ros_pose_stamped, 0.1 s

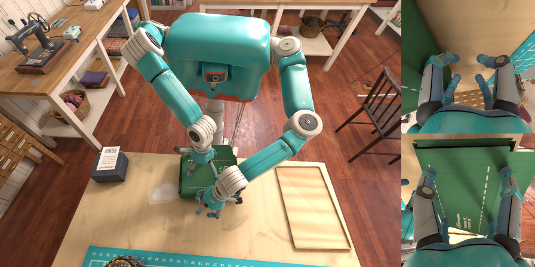R 467 37 1024, 7 1 -100, -85 52 -5, 126, tips 0 -73 123, 73 0 123, 0 73 123, -73 0 123. L 603 76 957, 24 -38 -89, 59 79 -17, 46, tips 0 30 123, 30 0 123, 0 -30 123, -30 0 123. Base. Camera 775 121 1683, -56 -16 -81, -24 97 -2
right_pose: {position: {x: 0.4666, y: 0.0374, z: 1.0244}, orientation: {x: -0.487, y: 0.873, z: -0.013, w: 0.033}}
right_gripper: {position: 0.1261}
right_thumb: {thumb_x: 0.0000, thumb_y: -0.0728, thumb_z: 0.1229}
right_index: {index_x: 0.0732, index_y: 0.0000, index_z: 0.1233}
right_middle: {middle_x: 0.0000, middle_y: 0.0733, middle_z: 0.1228}
right_ring: {ring_x: -0.0726, ring_y: 0.0000, ring_z: 0.1233}
left_pose: {position: {x: 0.6034, y: 0.0758, z: 0.9575}, orientation: {x: 0.288, y: 0.930, z: -0.147, w: 0.177}}
left_gripper: {position: 0.0464}
left_thumb: {thumb_x: 0.0000, thumb_y: 0.0296, thumb_z: 0.1231}
left_index: {index_x: 0.0295, index_y: 0.0000, index_z: 0.1231}
left_middle: {middle_x: 0.0000, middle_y: -0.0302, middle_z: 0.1234}
left_ring: {ring_x: -0.0296, ring_y: 0.0000, ring_z: 0.1229}
base: {forward: 0.0000, left: 0.0000, turn_left: 0.000}

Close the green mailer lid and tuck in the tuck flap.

right_pose: {position: {x: 0.4770, y: 0.0396, z: 1.0170}, orientation: {x: -0.485, y: 0.874, z: -0.007, w: 0.019}}
right_thumb: {thumb_x: 0.0000, thumb_y: -0.0735, thumb_z: 0.1234}
right_index: {index_x: 0.0690, index_y: 0.0000, index_z: 0.1249}
right_middle: {middle_x: 0.0000, middle_y: 0.0684, middle_z: 0.1246}
right_ring: {ring_x: -0.0727, ring_y: 0.0000, ring_z: 0.1235}
left_pose: {position: {x: 0.6034, y: 0.0755, z: 0.9577}, orientation: {x: 0.286, y: 0.930, z: -0.147, w: 0.177}}
left_index: {index_x: 0.0301, index_y: 0.0000, index_z: 0.1227}
left_middle: {middle_x: 0.0000, middle_y: -0.0308, middle_z: 0.1235}
left_ring: {ring_x: -0.0303, ring_y: 0.0000, ring_z: 0.1236}
